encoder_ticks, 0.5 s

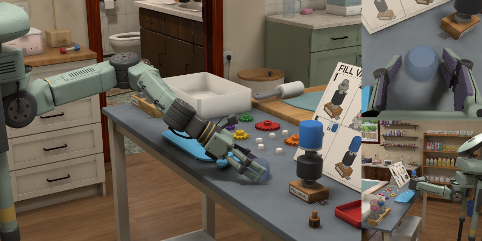R joints 7 99 97 105 -42 -60 100, 607 -583 32, 51 -65 -56, -78 -62 0, 72. Torso joints 611. Base. Camera -526 -1540 642, 64 71 -31, 73 -68 -3
2129,3174,3150,3241,1573,1367,3191,72,611,0,0,2048

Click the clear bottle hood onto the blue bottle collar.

2129,3174,3150,3241,1573,1366,3191,51,611,0,0,2048
